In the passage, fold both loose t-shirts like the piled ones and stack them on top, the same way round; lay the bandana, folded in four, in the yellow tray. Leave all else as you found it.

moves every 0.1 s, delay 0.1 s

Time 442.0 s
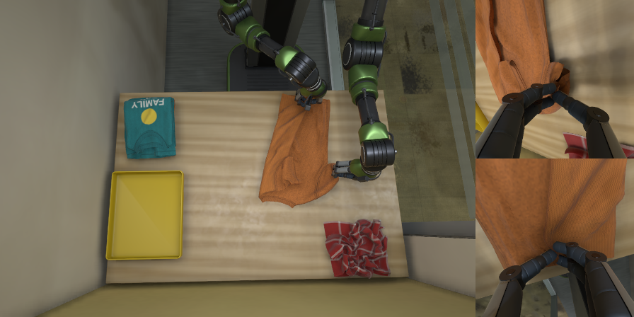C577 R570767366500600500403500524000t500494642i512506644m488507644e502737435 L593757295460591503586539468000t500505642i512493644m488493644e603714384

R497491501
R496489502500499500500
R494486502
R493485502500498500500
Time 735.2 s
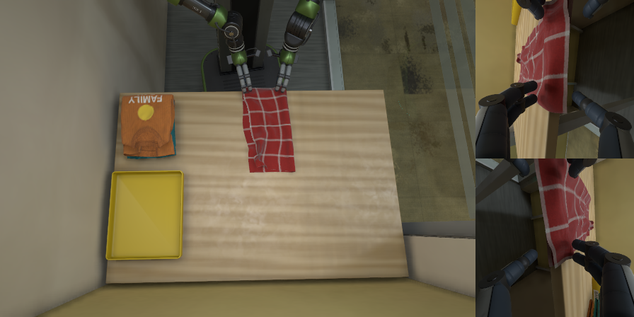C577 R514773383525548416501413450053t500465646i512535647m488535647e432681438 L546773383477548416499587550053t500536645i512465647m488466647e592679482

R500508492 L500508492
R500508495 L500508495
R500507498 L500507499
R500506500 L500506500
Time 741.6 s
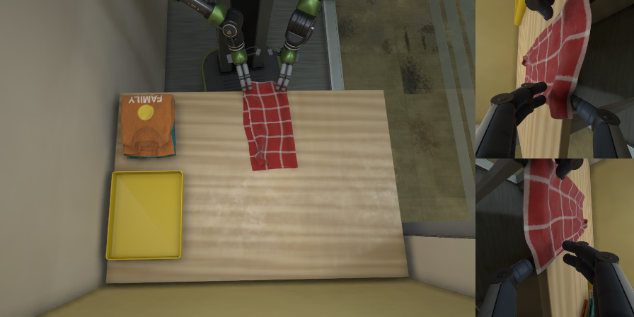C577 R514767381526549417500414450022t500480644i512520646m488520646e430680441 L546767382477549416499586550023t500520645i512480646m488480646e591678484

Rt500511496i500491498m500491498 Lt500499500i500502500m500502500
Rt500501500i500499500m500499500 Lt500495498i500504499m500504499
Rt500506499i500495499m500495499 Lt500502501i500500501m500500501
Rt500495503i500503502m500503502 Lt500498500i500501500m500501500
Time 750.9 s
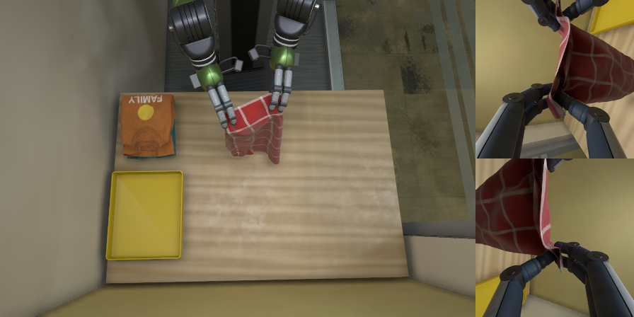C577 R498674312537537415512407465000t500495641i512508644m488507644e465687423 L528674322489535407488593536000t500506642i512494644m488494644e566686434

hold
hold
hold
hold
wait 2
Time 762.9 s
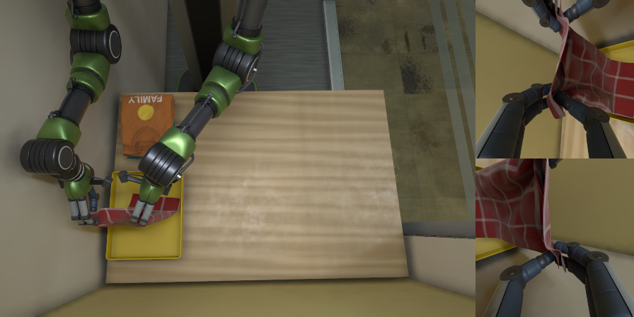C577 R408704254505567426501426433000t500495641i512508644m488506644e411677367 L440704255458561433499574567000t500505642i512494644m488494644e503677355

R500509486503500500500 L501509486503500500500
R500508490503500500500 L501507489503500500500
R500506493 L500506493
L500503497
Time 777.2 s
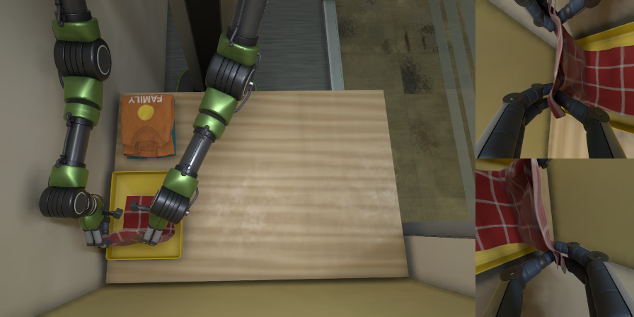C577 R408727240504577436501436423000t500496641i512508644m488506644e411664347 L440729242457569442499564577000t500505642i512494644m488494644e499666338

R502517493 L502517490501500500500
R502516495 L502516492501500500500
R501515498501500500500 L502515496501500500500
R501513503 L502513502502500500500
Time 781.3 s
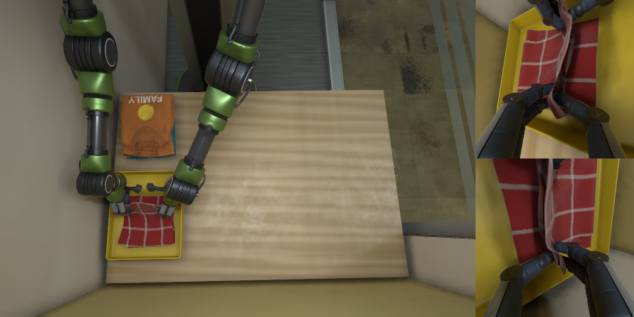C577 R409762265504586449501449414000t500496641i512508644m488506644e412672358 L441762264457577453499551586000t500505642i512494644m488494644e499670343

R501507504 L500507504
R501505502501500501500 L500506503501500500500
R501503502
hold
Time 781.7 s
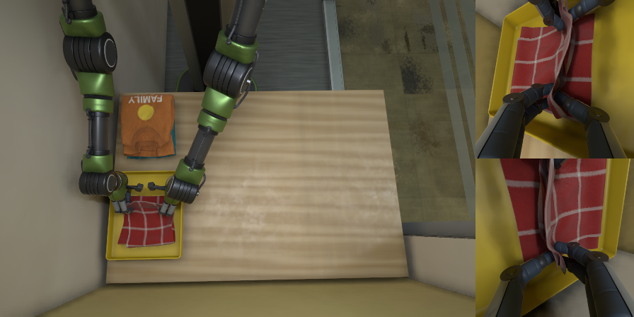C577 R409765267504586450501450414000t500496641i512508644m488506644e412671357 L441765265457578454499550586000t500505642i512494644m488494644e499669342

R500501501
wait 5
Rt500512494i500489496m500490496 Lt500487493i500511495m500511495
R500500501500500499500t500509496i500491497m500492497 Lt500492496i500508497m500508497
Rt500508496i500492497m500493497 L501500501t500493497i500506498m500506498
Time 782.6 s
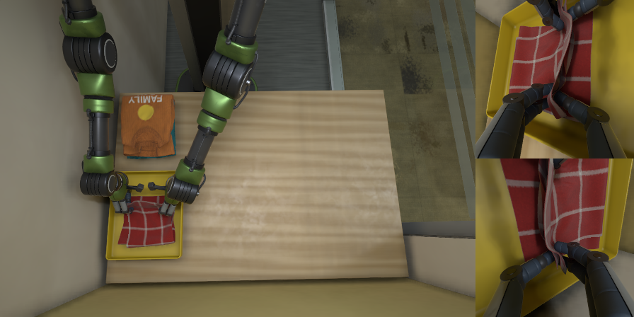C577 R409765266504586450501450413000t500496641i512508644m488506644e412671357 L441765265457578454499550587000t500505642i512494644m488494644e498668342

Rt500505498i500495498m500496498 Lt500497499i500503499m500503499
R500500501t500496502i500502501m500503501 L501499501501500501500t500504502i500496501m500496501
R500499501501500500500t500490504i500507502m500507502 L500499502t500509503i500492502m500492502
R500499502t500488504i500508502m500509502 L500498502t500510503i500491502m500491502
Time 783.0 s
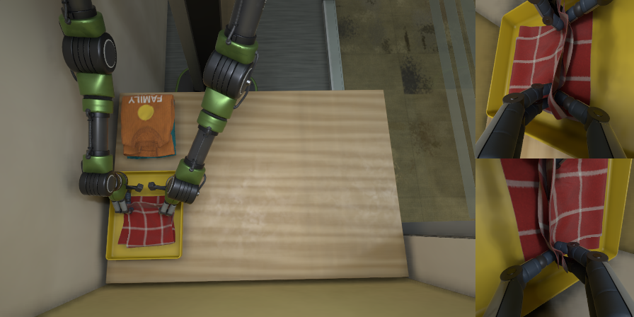C577 R409765267504587450501450413000t500494643i512508645m488508645e412671357 L442765265457578455499550587000t500507643i512492645m488492645e499669342

R500498502501500500500t500490502i500508501m500508501 L500499502501500500500t500509502i500492501m500492501
R500498502501500500500m500505501 L500498502
R500498503502500500500t500495500i500505500m500505500 L500498504502500500500t500505500i500495500m500495500
R500497505503500500500t500496500i500504500m500504500 L500498506503500500500
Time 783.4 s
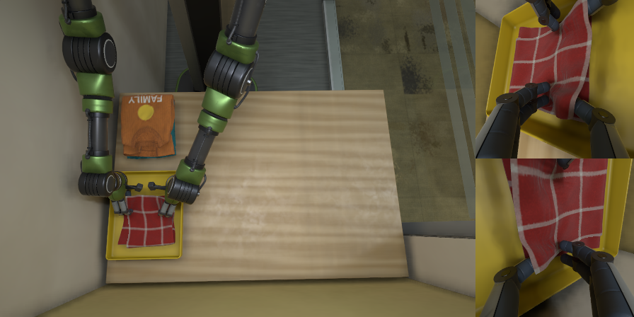C577 R409765267504587451501451413016t500483646i512516646m488516646e412671357 L441765266457579456499549587016t500517646i512484647m488484647e499669342

R501497508503500500500t500496500i500504500m500504500 L500497508503500500500t500504500i500496500m500496500
R501496510503500500500t500497500i500503500m500503500 L500496510503500500500t500504500i500497500m500497500
R500496511504499500500 L501496512504501500500
R500496511504499500500i500502500m500502500 L501496512504500500500i500498500m500498500
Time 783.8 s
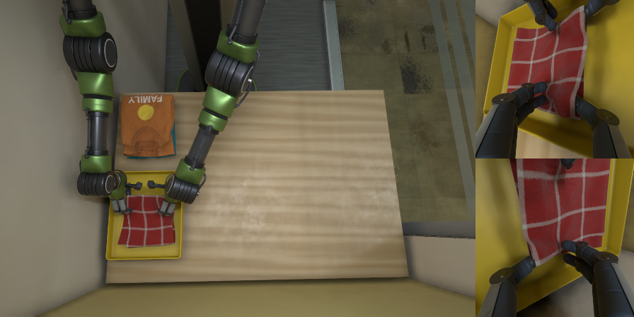C577 R409764269505589455501454411025t500478646i512521646m488520646e412672358 L441764268457580458499545589025t500522646i512480647m488480647e500670344

R500496511504500500500t500499500 L500495511504500500500
R500496511504500500500 L500495512504500500500
R500495511 L500495511
R500494510502500500500 L500495510502500501500
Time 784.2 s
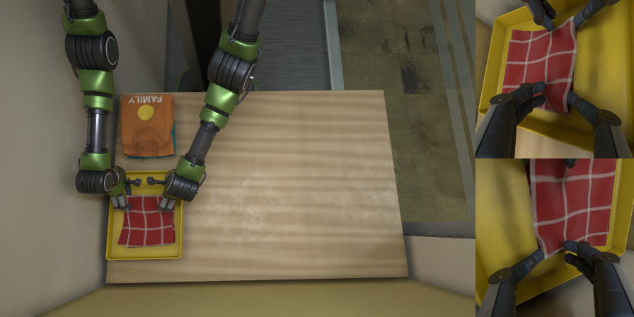C577 R409762273505591459501459409028t500477646i512522646m488522647e412673360 L441762272457582463499541591028t500523646i512478647m488478647e501673347

R501493508 L500493508
R501492506 L501493508
R501492505 L500491506500500500500
R500491505 L500491506
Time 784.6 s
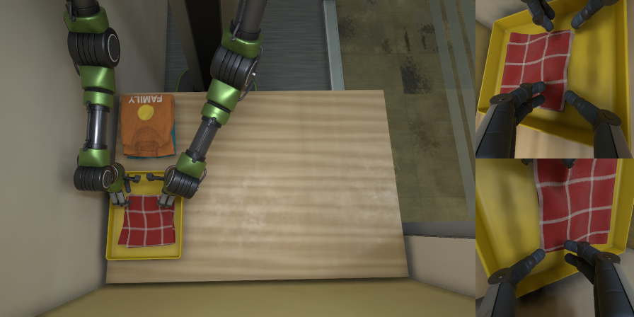C577 R409759276505592461501461408029t500477646i512523646m488522647e412676365 L441759276456583464499539592028t500523646i512478647m488478647e503675352

R500490504 L500490505
R500489504 L501490504499500500500
R500490503499500500500 L501490504
R500490503 L500490503499500500500
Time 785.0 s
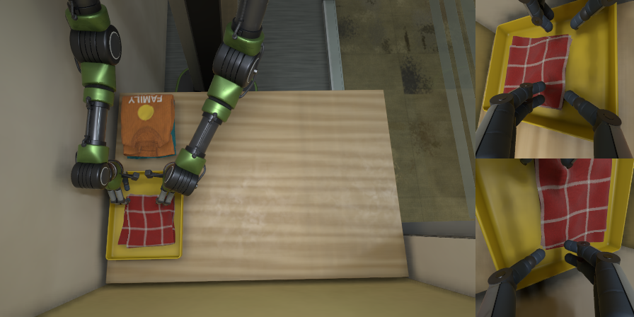C577 R409756277505592461501461408029t500477646i512523646m488522647e412677367 L441756277457583464499539592028t500523646i512478647m488478647e504677354

R500492501 L500492502
R500494501499500500500 L500494501499500500500
hold
hold
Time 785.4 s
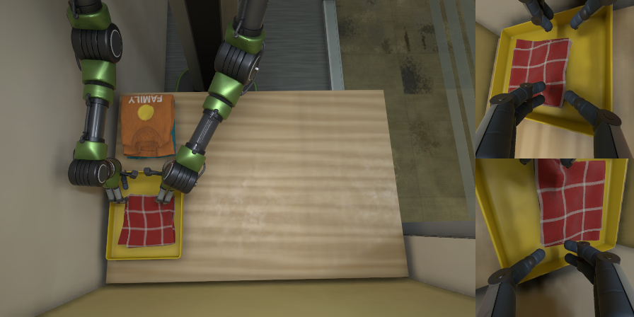C577 R409752278505591460501460408029t500477646i512523646m488522647e412678368 L441752278457582463499540592028t500523646i512478647m488478647e505678356

hold
hold
R501498501t500499500i500501500m500501500 L501498501t500501500i500499500m500499500
R501496501499500500500t500497500i500503500m500503500 L501496502499500500500t500503500i500497500m500497500
R501492502498500500500 L501493502498500500500
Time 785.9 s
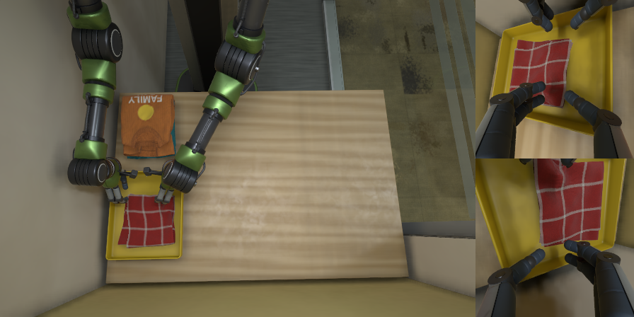C577 R409752278505591459501459409030t500476646i512523646m488523647e412678369 L441752278457582463499541591029t500524646i512477647m488477647e505678356

R500490503498500501500t500496500i500504500m500504500 L501490503497500500500t500503500i500497500m500496500
R500486503497500501500t500496500i500504500m500504500 L501487503496500499500t500504500i500496500m500496500
R501485503496500500500m500504500 L502485504496500499500
R501484503496500500500t500496500i500504500m500504500 L503484504496500499500t500505500i500495500m500496500
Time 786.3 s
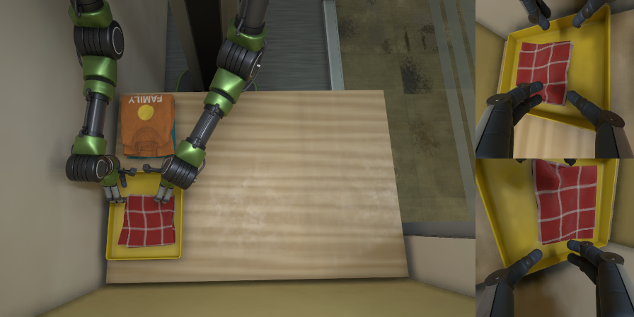C577 R409747278504590457502456410039t500471646i512527647m488527647e412679372 L442748278457581460499544590038t500528646i512473647m488473647e506679359

R501484504496500500500i500504500m500504500 L504484504496500499500t500503500
R501484504496500500500t500495500i500505500m500505500 L504484504496500499500t500505500i500495500m500495500
R501485504496500500500 L504484504496499499500t500503500
R501485503496500500500t500495500i500505500m500505500 L505485505496499499500t500505500i500495500m500494500
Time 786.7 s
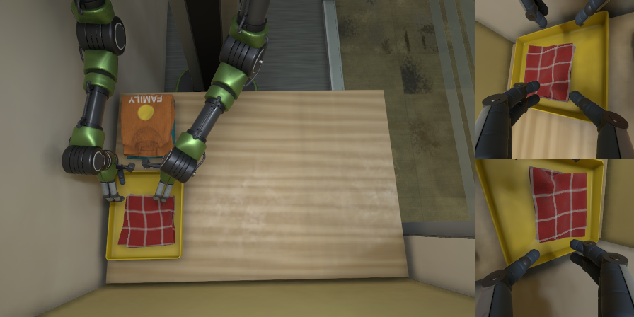C577 R409742279504588452501452412048t500467646i512532647m488532647e413681376 L443742279458580456500548588047t500533646i512468647m488469647e508681363

R501485504496500500500 L505485505496499499500m500496500
R502485504496500500500t500495500i500505500m500505500 L505485505496499500500t500506500i500494500m500494500
R502485504496500500500 L505486505496499500500t500503500i500496500m500497500
R502486505496500500500t500494500i500506500m500505500 L506486505496499499500t500505500i500494500m500494500
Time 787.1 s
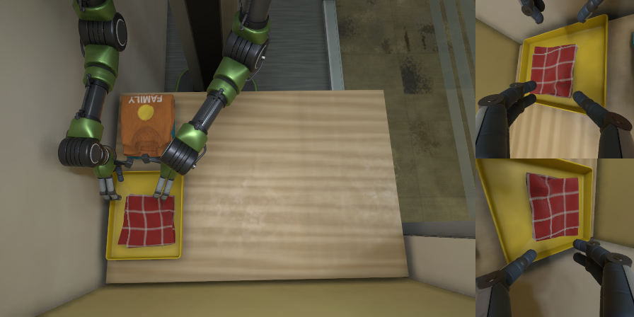C577 R410735280504585447501447415059t500461646i512537647m488537647e413683381 L445735281460577451499553585059t500539646i512462647m488463647e510683369

R502486505495500500500t500496500i500504500 L507486505496499499500i500496500m500496500
R502486505495500500500t500495500i500506500m500506500 L507486505496499499500t500506500i500494500m500494500
R503487506496500500500i500504500 L508486505496499499500t500504500i500497500m500497500
R504486506496500500500t500495500i500506500m500506500 L508487506496499499500t500506500i500495500m500494500
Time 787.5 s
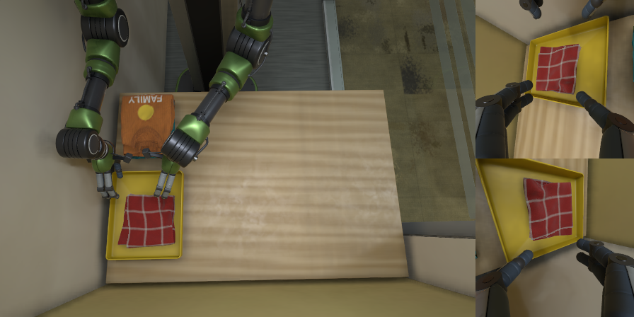C577 R410731282504582443501443418068t500457646i512542647m488542647e413684384 L447731282461576447498556582068t500543646i512458647m488458647e512684371

R504486506495500500500i500504500 L509486506496499498500m500496500
R504487506495500500500t500494500i500505500m500505500 L510487506496499498500t500506500i500494500m500494500
R504487506495500500500m500504500 L511486506496498498500
R505487506495500500500t500494500i500505500m500505500 L511487506496498499500t500505500i500494500m500494500
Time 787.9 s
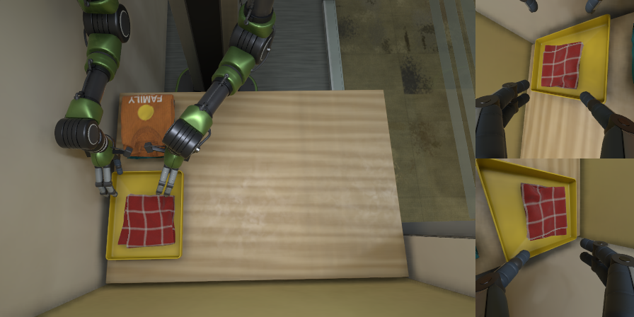C577 R412725284504578438501438421081t500450646i512548647m488548647e414685389 L451725284464574443498561579081t500550646i512452647m488452647e514685376

R505487506495500500500i500504500m500504500 L512487507496498499500t500504500i500495500
R506487506495500499500t500495500i500506500m500505500 L512487507496499498500t500505500i500495500m500495500
R506487507495500499500t500496500i500505500m500505500 L513487507496499498500t500505500i500495500m500495500
R506487507495500499500t500495500i500506500m500506500 L514487507496498498500t500505500i500495500m500495500
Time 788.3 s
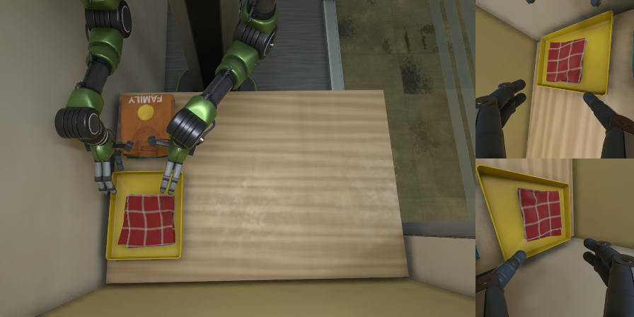C577 R414720285505575434501434425090t500445646i512553647m488553647e414685392 L455720286466572439498564577091t500555646i512447647m488447647e516686379

R507487508495499500500t500496500m500505500 L515487507496498498500t500505500i500495500m500495500
R507488508495499500500t500495500i500505500m500505500 L515488508496498498500t500505500i500495500m500495500
R507487508495499500500t500495500i500505500m500505500 L515488508495498498500t500505500i500495500m500495500
R507488508495500500500t500495500i500505500m500505500 L516488508495498498500t500504499i500496499m500496499
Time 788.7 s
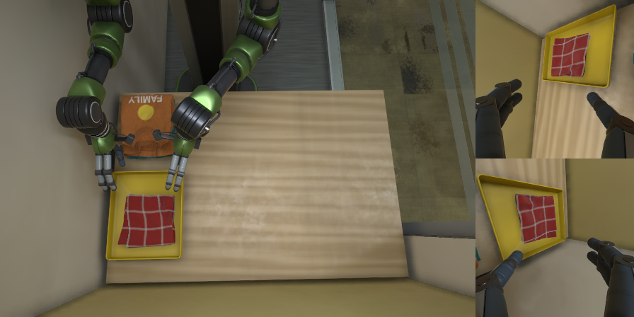C577 R416715288506571430501429429102t500440646i512559647m488559647e414686397 L460715288469569435498568573103t500561646i512441647m488441647e519687384

R508488508495500499500t500495500i500505500m500505500 L517487508496498498500t500505499i500495499m500495499
R508488508495500499500t500496500i500504500m500504500 L518488508496498498500t500504500i500496500m500496500
R508489508495499499500t500495500i500505500m500505500 L518488508496498497500t500504500i500496500m500496500
R508489508494499500500i500504500 L518489508495498497500t500504500i500496500m500496500
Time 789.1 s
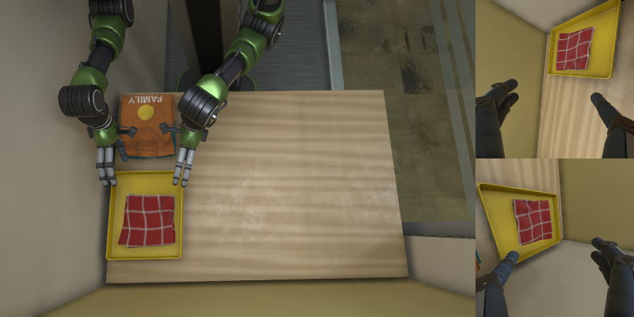C577 R419711290506566425501425434114t500434646i512565647m488565647e414687402 L466711291473566430498572569114t500566645i512435647m488435647e522687389

R509489508494499500500t500495500i500505500m500505500 L519489508495498498500t500504500i500496500m500496500
R509489509494500500500 L520489508496498498500t500504500i500495500m500495500
R509489509495500499500t500495500i500504500m500504500 L520489508496498498500t500503500
R508490508495500499500i500503500m500503500 L518490508496498497500t500503500i500497500m500497500
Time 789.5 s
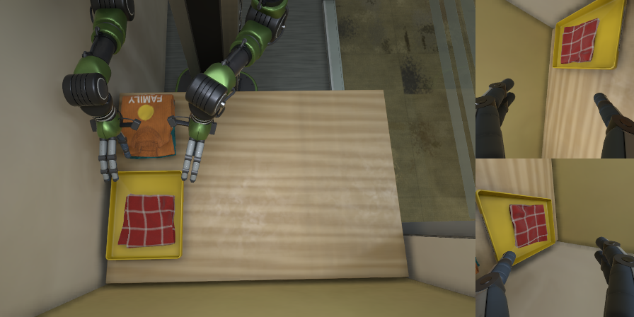C577 R422706293507561421501421439125t500428646i512571647m488571647e415687407 L473706294476563426499576565125t500571645i512429647m488429646e525687394

R508491507495499499500t500497500i500503500m500503500 L516492508496498498500t500503500i500497500m500497500
R506494506496499500500 L513494506497498498500
R505496505 L510495504
L506498503499499499500
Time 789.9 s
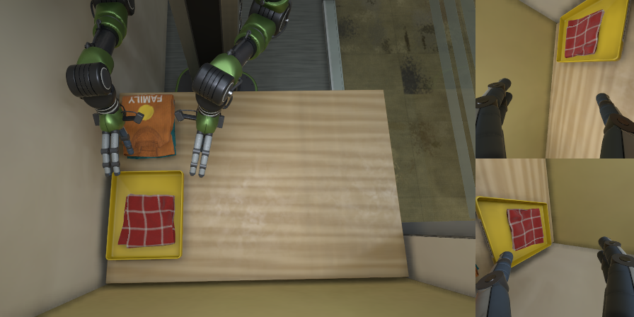C577 R424703295508556418501418443126t500425646i512574647m488574647e414687411 L479703296479561423499578562126t500575645i512426646m488426646e527687399

R501500501499500500500
hold
hold
hold
B497503505
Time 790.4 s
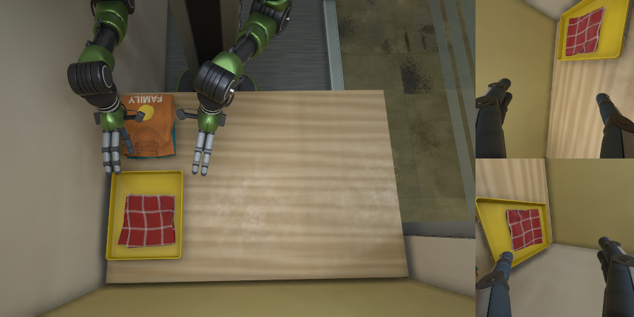C577 R425703295508556417501417444126t500424646i512574647m488574647e414687412 L480703296480560423499579562126t500575645i512426646m488426646e528687400

B487511518
B475522535
B467529547
L507499505 B466529548
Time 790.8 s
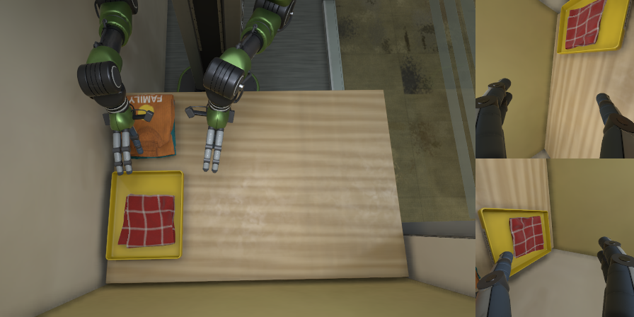C577 R435703296513556418503417444126t500424646i512574647m488574647e420687414 L490703300485561422497578562126t500575645i512426646m488426646e534687408

B472524539
B484514523
B492506508
B486505500
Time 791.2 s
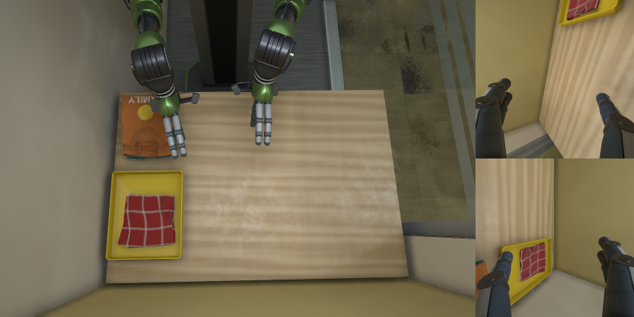C577 R465702306521555419511417446126t500424646i512574647m488574647e433687418 L519702317493560420488579560126t500575645i512426646m488426646e547687425

B472511499
B459518500
B454521500
B457520500
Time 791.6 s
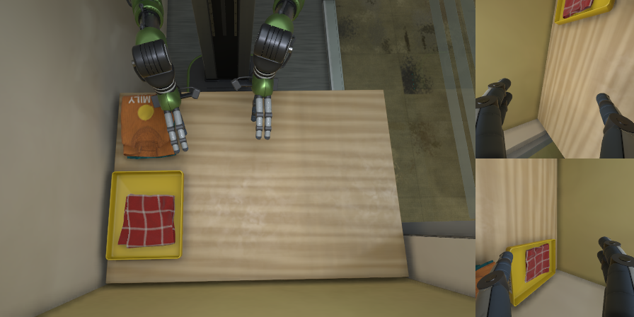C577 R468703317522556420510417445126t500424646i512574647m488574647e440687435 L522703327494561421489579561126t500575645i512426646m488426646e554687442

B467515500
B483508500
hold
hold
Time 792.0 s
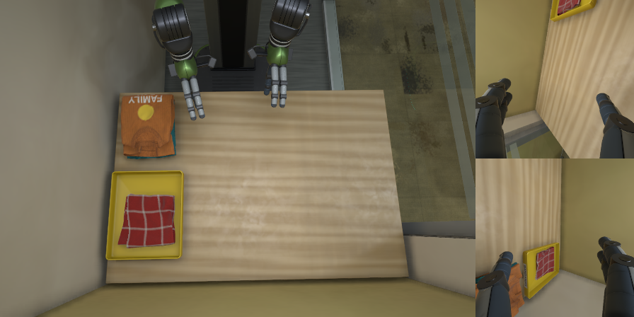C577 R475702332522555419511417446126t500424646i512574647m488574647e444687444 L529702342493560420489579560126t500575645i512426646m488426646e558687451

hold
hold
hold
hold
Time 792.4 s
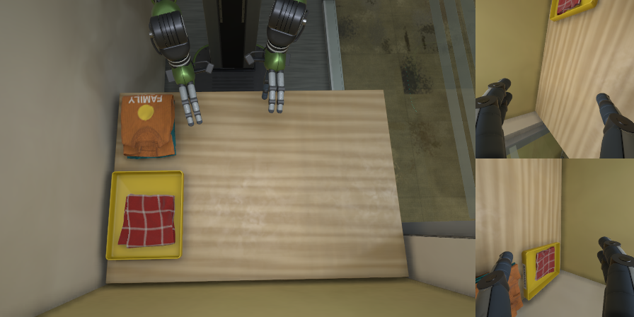C577 R474703329522556420510417445126t500424646i512574647m488574647e444687443 L528703339494560421489579561126t500575645i512426646m488426646e558687450

hold
hold
hold
hold
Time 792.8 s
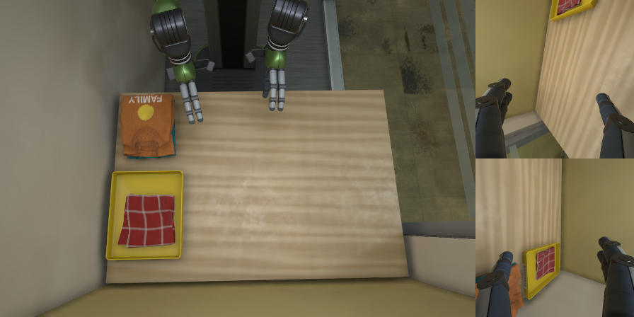C577 R474703330522556420510417445126t500424646i512574647m488574647e444687443 L528703340494560421489579561126t500575645i512426646m488426646e558687450

hold
hold
hold
hold
